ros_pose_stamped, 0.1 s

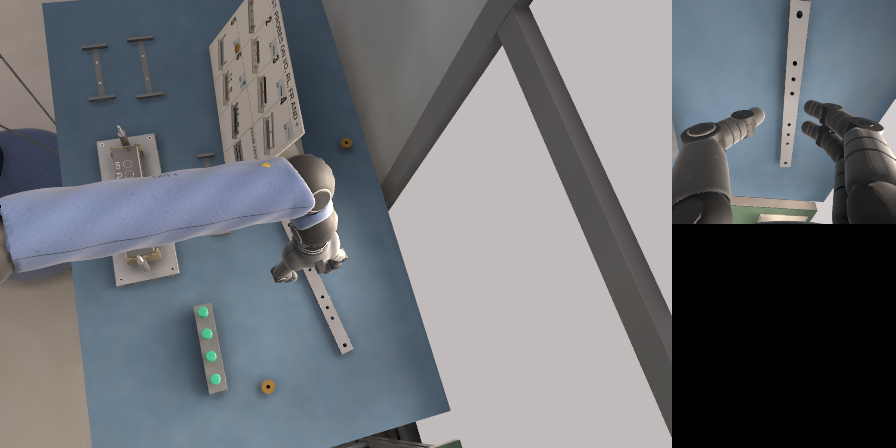R 968 -379 943, 7 -1 -100, 87 48 6, 51, tips 0 -38 177, 15 35 179, -15 36 178. Base. Camera 876 -682 2002, 13 36 -93, 99 6 16
pose: {position: {x: 0.9676, y: -0.3792, z: 0.9427}, orientation: {x: 0.508, y: 0.861, z: 0.015, w: 0.034}}
gripper: {position: 0.0506}
thumb: {thumb_x: 0.0000, thumb_y: -0.0375, thumb_z: 0.1768}
index: {index_x: 0.0152, index_y: 0.0355, index_z: 0.1785}
middle: {middle_x: -0.0152, middle_y: 0.0357, middle_z: 0.1777}
base: {forward: 0.0000, left: 0.0000, turn_left: 0.000}

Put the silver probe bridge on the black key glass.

pose: {position: {x: 0.9907, y: -0.3846, z: 0.9354}, orientation: {x: 0.508, y: 0.861, z: 0.001, w: 0.007}}
gripper: {position: 0.0504}
thumb: {thumb_x: 0.0000, thumb_y: -0.0373, thumb_z: 0.1768}
index: {index_x: 0.0152, index_y: 0.0354, index_z: 0.1786}
